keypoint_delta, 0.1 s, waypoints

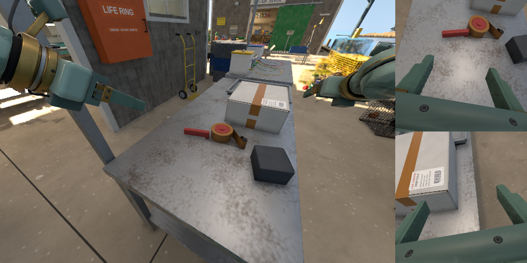R 427 177 418, 33 53 78, 93 -2 -38, 99. L -158 125 276, 44 64 63, 82 0 -57, 77. Base. Head 0 38. Camera 1204, 0 61 79, 100 0 0

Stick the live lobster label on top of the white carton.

done
